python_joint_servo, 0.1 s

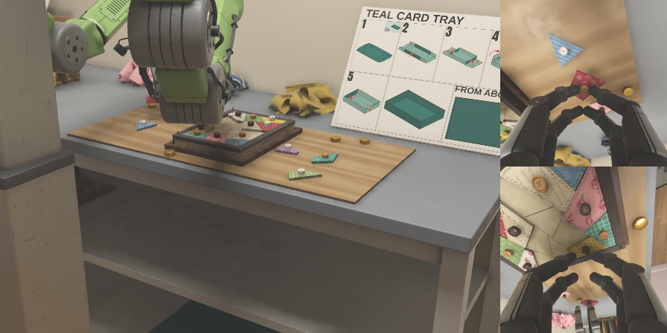R joints -27 -6 40 82 151 122 12, 472 66 74, 15 32 -94, -92 39 -1, 21, tips 18 -18 146, 18 19 146, -18 17 146, -18 -17 146. L joints 8 0 46 68 135 134 8, 552 246 76, 14 -6 -99, 43 91 0, 12, tips 18 14 147, 18 -13 146, -18 -7 146, -18 7 146. Torso joints 732. Base. Camera -603 -763 476, 78 51 -37, 55 -84 0
right.servo_j([-0.476, -0.104, 0.694, 1.424, 2.629, 2.133, 0.208])
right.gripper.move(0.021)
right.move_thumb(0.018, -0.018, 0.146)
right.move_index(0.018, 0.019, 0.146)
right.move_middle(-0.018, 0.017, 0.146)
right.move_ring(-0.018, -0.017, 0.146)
left.servo_j([0.146, -0.002, 0.796, 1.185, 2.361, 2.338, 0.148])
left.gripper.move(0.012)
left.move_thumb(0.018, 0.014, 0.147)
left.move_index(0.018, -0.013, 0.146)
left.move_middle(-0.018, -0.007, 0.146)
left.move_ring(-0.018, 0.007, 0.146)
torso.move(0.732)
base.move(0.000, 0.000, 0.000)

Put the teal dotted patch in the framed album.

right.servo_j([-0.438, -0.146, 0.697, 1.485, 2.587, 2.125, 0.355])
right.move_index(0.018, 0.018, 0.147)
right.move_middle(-0.018, 0.018, 0.146)
right.move_ring(-0.018, -0.018, 0.146)
left.servo_j([0.019, -0.044, 0.775, 1.281, 2.287, 2.364, 0.491])
left.gripper.move(0.000)
left.move_thumb(0.018, 0.013, 0.146)
left.move_index(0.018, -0.010, 0.145)
left.move_middle(-0.018, -0.006, 0.145)
left.move_ring(-0.018, 0.006, 0.145)
